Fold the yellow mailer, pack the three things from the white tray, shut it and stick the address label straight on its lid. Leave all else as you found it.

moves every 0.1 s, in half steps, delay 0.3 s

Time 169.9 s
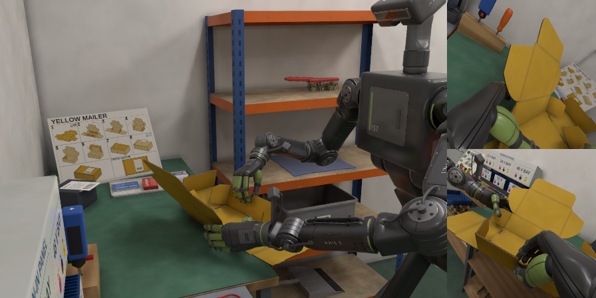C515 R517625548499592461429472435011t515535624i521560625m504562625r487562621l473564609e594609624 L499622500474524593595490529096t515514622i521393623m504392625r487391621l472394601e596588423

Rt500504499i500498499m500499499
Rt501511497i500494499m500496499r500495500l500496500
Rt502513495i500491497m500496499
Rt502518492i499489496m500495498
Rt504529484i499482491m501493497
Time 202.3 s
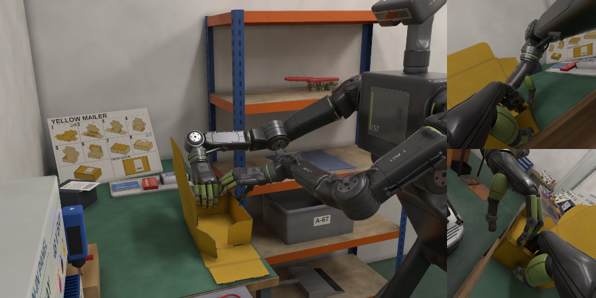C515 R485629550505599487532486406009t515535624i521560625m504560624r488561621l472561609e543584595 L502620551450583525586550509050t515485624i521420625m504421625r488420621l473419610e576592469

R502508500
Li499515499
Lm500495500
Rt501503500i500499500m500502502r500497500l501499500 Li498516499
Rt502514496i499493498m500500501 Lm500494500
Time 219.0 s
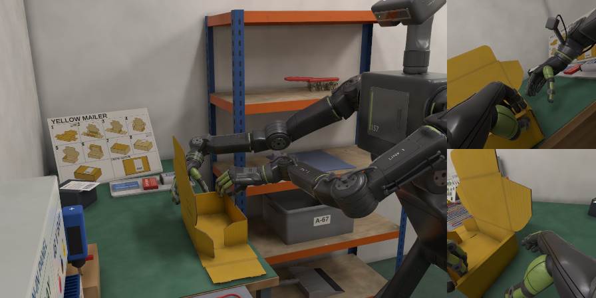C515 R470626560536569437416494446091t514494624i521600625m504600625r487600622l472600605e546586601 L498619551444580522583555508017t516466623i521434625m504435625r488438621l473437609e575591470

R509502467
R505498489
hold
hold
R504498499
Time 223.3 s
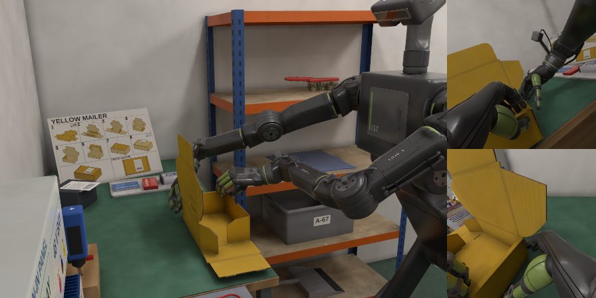C515 R471628551545566440420499440095t514491624i521601626m504602625r487603621l472602604e538576590 L498620551444579523582556508017t516465623i522433625m504435625r488438621l473437609e576592471

R504498499502514502500i502499499 L498514491
R502498500502510502500i501500499 L499506496
Ri500502498 L502500498
Ri500504498 L506490499
R504496499500500502500i500506497 L513480497
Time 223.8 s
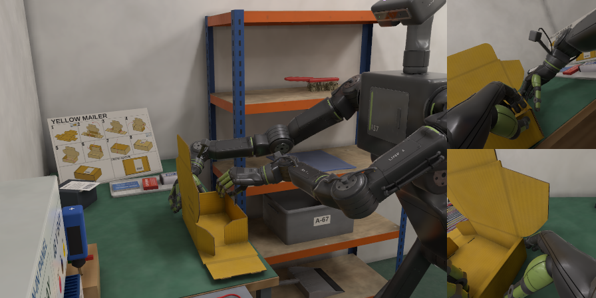C515 R471628551535568436413499451094t514491624i523600626m504602625r487603621l472602604e548590600 L498620551444580523583556508016t516465623i522433625m504435625r488438621l473437609e576591470

R506496499i499507497 L516466491t499505501i500500501m500501500r500499500l500499500e491486486
Ri499505498 L516458485r500497500l500497500
Ri499503499 L511468486
Ri499502499
hold
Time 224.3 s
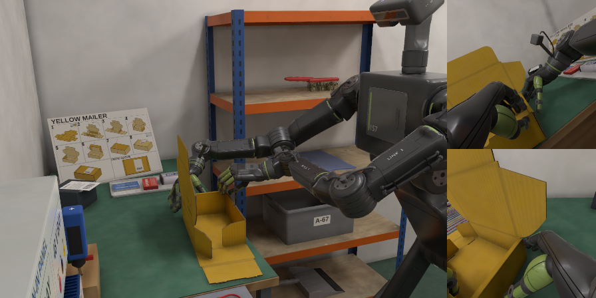C515 R470628551534569435412498452095t514491624i522600626m504602625r487603621l472602604e550591601 L500616551446581522584554508014t515465623i521437625m504435625r488438621l473437609e575590469

Ri500502499
hold
hold
hold
R505496497
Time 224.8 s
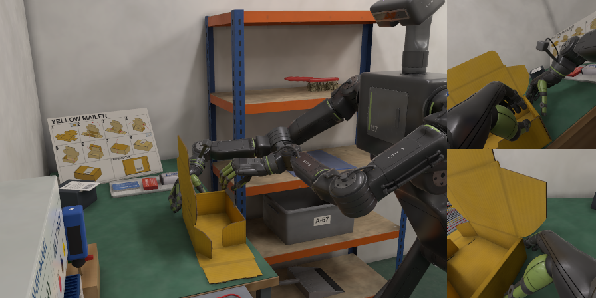C515 R470628551534569435412498452094t514491624i521599626m504602625r487603621l472602604e550591601 L501612549446581522584554508019t515470624i521436626m504435625r488435621l473434609e574589467

hold
hold
R498494526502504500500 L520492457
R497490553505506503500t501502500i500502499m500498500r500498500l500499501 L536486418e516502417
R503482552508500508500t501506501i500503499 L543484405e521496404
R512474539512492513500t501514502i500499500m500496500r500496500l500497501 L543484405t500501500i500499499l500499500e528496408
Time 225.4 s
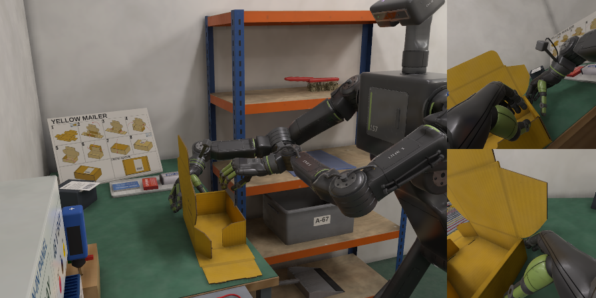C515 R471628551534569435412498452094t514491624i521598626m504602625r487603621l472602604e550592601 L501612549446581522584554508019t515470624i521436626m504435625r488435621l473434609e574589467

R518470529515484518500t500502500i500502499l500498501 L541486405e535494407
R523470517516478520500t500501499i500503498m500495500r500495500l500497502 L539488406502500498500t500504500i500496500m500496500r500496500l500496500e540488409
R524470511514474519500l500499501 L532490409505500495500e543484413
R525470509514474519500t500502499i500499498m500495500r500495500 L523494415510500494500t500507500i500494500m500494500r500493500l500494500e546482420
R525470509514476519500t500509501i500503499m500497500r500498500l500498501 L514496427512500492500i500495500m500495500l500495500
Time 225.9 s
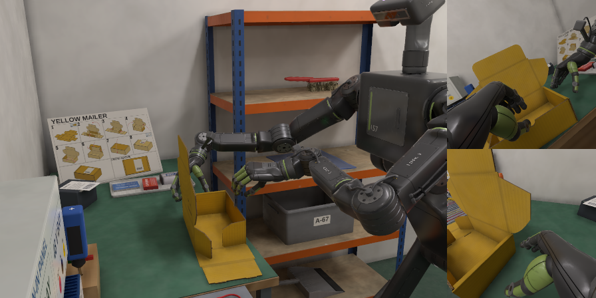C515 R471624563529577443415494448080t516501626i521594627m504599625r487599621l472599605e552590609 L511608525446581522584554508020t515470624i521436625m504436625r488435621l473433609e581589442

R525472507514474519500t500521501i500495501m500494500r500497500l500497501 L509498439512502492500t501506500i500495500m500495500r500495500l500495500
R524474501514472519500t500503500i500501499m500496500r500496500l500496502 L506500446510502492500t501505500i500495500m500495500r500495500l500495500
R522476494513472517500t500500499i500493499m500495500r500494500l500497501 L503502449510500492500t500506500i500494500m500495500r500495500l500494500
R519478488514472513500i500496498m500496500r500495501l500495502 L503502449512500492500t500506500i500494500m500494500r500494500l500494500
R517480479512470511500t500501500i500494499m500495500r500494501l500493502 L503502447512500492500t500505500i500495500m500495500r500495500l500495500e533476462
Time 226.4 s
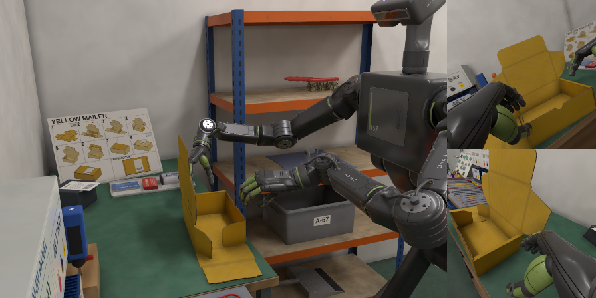C515 R477617567524589461431488428073t515507625i521596627m504593625r487594621l472596607e554588615 L517607504451582529587548512035t515478624i521429625m504428625r488428621l473426609e594584422

R514484472512468511500t500506500i500501500m500498500r500497500l500495501 L503500449512500492500t500506500i500494500m500494500r500494500l500494500
R513486470510468510500t500518499i500495501m500495500r500497500l500496500 L502502451512500492500t500505500i500495500m500495500r500495500
R514488466510468510500t500503500i501496500r500496500l500497500 L502504453512500492500t500507500i500493500m500493500r500493500l500497501
R514490462510470510500t500501500i501491499m500495500r500495500l500495500 L501508457512500492500i500496500m500496500r500496500l500497500
R513490458509470514500t500499500i500503499m500499500r500497500l500498500 L499512465512500492500t500507500i500493500m500493500r500493500l500496500
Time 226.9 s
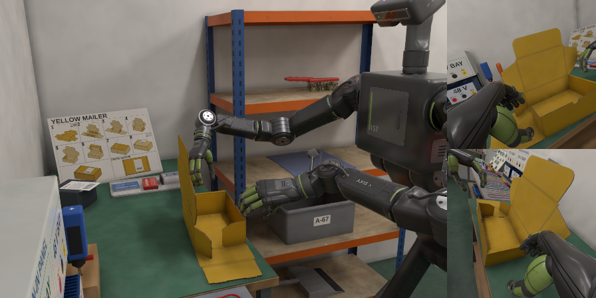C515 R482612564520596479456490411063t515509625i520588626m504586625r487586622l472587609e551585614 L517608491457582538590540516051t515486624i521420625m504420625r488420621l473417609e603579411

R511492451508472520500t500510499i500501500m500497500r500498500l500498500 L498516471512502492500i500496500m500496500r500496500
R512496443507476524500t499500500i500496500m500497500r500498500l500498500 L497518475510502492500t500508500i500493500m500492500r500493500l500494498
R512498437504480528500t500504500i500492500m500498500r500497500 L494522480510500492500t500505500i500496500m500496500r500496500l500495498
R510500435501482531500t500495501i500497500m500498500 L493526486512500492500t500508500i500492500m500492500r500492500l499492497
R510502437499484531500t500501500i499500500r500498500l500499500 L494530490512500490500t500505500i500495500m500496500r500495500
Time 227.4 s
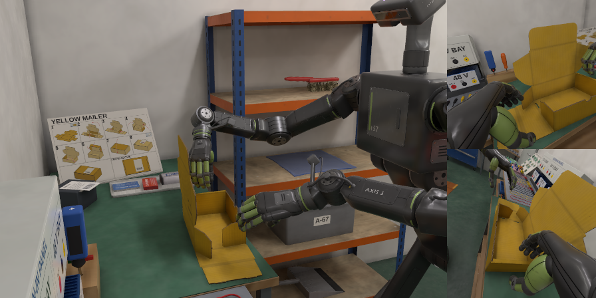C515 R484611553511599493485495401051t515518624i521585625m504581625r487581622l472583609e547583607 L517611480463580548593531520069t515495624i521411625m504411625r488411621l473410609e611575406

R510516437500484529500t500497500i500498500 L493530492512500492500t500507500i500493500m500492500r500492500l499493497
R505534442500486527500 L492530492512500492500l500495498
R501556459499492516500 L492532492510500492500t500507499i500495499m500492500r500493500l500494497
R498572479499496506500 L491528494510500492500i500496499e485494505
R498576491 L494516499
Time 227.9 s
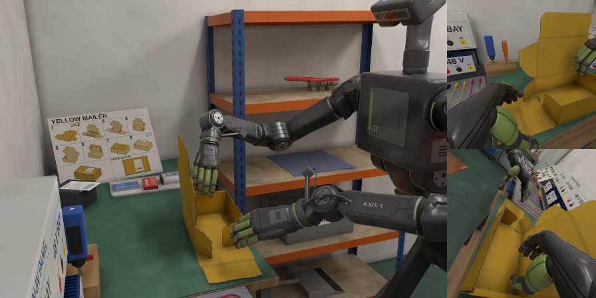C515 R486612536484599495503496400045t515518624i521579626m504578625r488578622l472580609e548588603 L515619477470577557595521522087t515504624i521402625m504402625r487402622l472402606e611576406

R497568495500500502500 Li500498500
R500550498
R502532500
R502514500
hold
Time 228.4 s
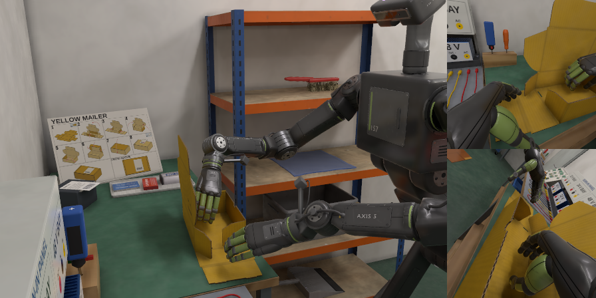C515 R484631529477597494508496400046t515516624i521577626m504578625r488578622l472580609e551594598 L513625475474574562596514523096t515511623i521395624m503395625r487395622l472397603e609575407

hold
hold
hold
Rt501501501
L500500502
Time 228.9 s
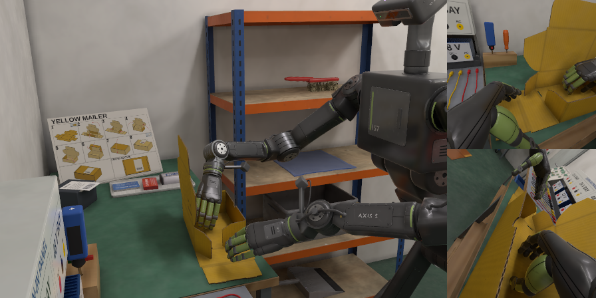C515 R484634528476597494508496400046t514516624i521577626m504578625r488578622l472580609e552595597 L513625475474574562596514523096t515511623i521395625m503395625r487395622l472396603e609576407

L499500504
Rt501502500
hold
hold
R509506504498498500500t501502500
R517504508498496500500
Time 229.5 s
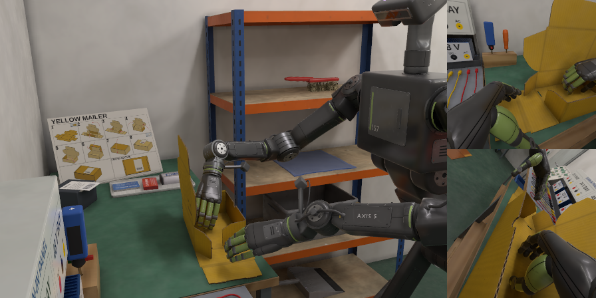C515 R484634528476597495508497400046t515516625i521577626m504578625r488578622l472580609e552595597 L513625476474574562596514523096t515511623i521396625m503395625r487395622l472396603e609576407

R525504509498494498500
R530502511498492498500t504501500
R532502513500492498500t505500500
R530502513500492500500
R530502511498492500500t505498500
